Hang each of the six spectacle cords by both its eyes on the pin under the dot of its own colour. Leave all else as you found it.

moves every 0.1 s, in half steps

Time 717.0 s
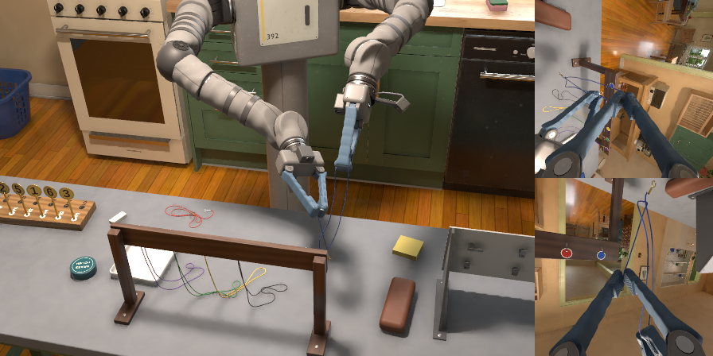C537 R515723519523519405593526528001e433684624 L528701524471554421482416449000e584667650

R495434502506500470500e474474505 L504540506499524502500
R495448502505500476500 L505534504499520502500
R497460501503500482500 L506526502499514502500
R497478501
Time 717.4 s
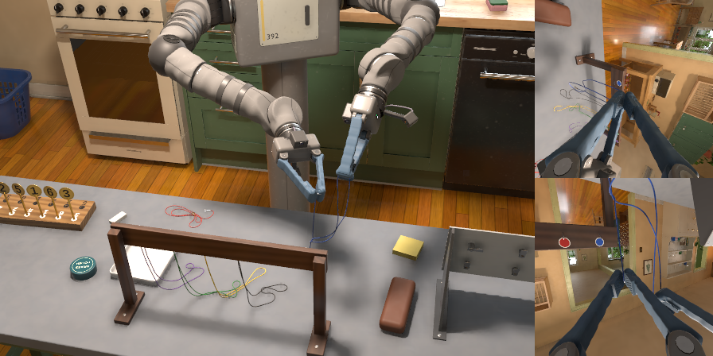C537 R514714520526518405595511528001e429681625 L528707525462553424476415452000e588675650

hold
hold
R500498500
hold
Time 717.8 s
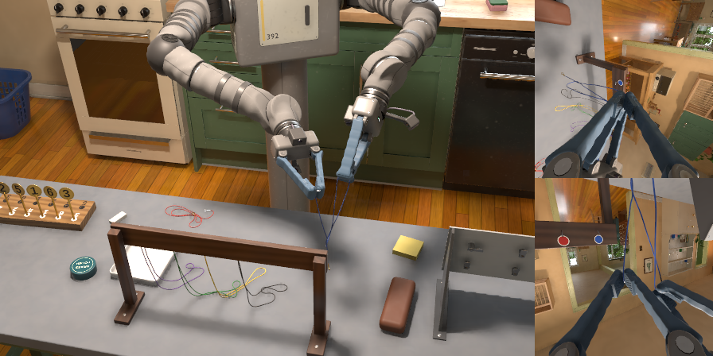C537 R514712520527517405596509528001e428680625 L528707525460553425476415453000e589676650

hold
hold
hold
hold
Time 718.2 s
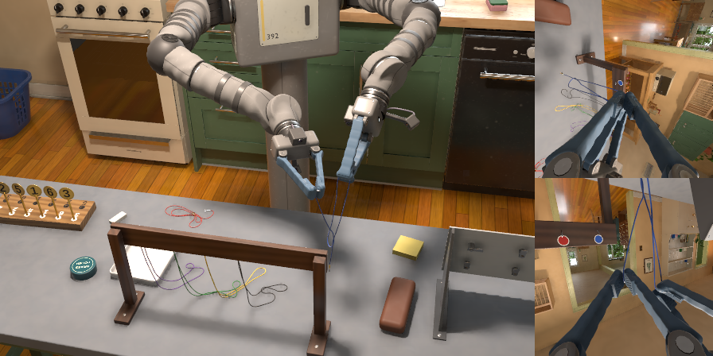C537 R514712520527517405596509528001e428680625 L528707525460553425476415453000e589676650

hold
hold
hold
hold
